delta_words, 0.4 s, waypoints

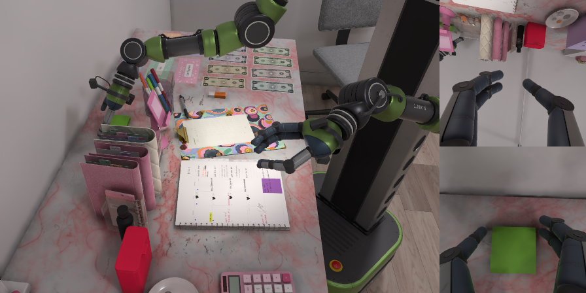R -328 748 897, -49 87 5, -3 -7 100, 87, tips 0 -53 145, 12 52 147, -12 52 147. L 104 519 532, -94 34 -8, 9 0 -100, 33, tips 0 26 145, 12 -24 147, -12 -24 147. Camera 773, 2 69 73, 100 -4 0

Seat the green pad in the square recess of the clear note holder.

R down 6 tipaway 0 close 11t500509500i500492500m500492500 L right 0 tipaway 0 open 1t500499500i500500500m500500500
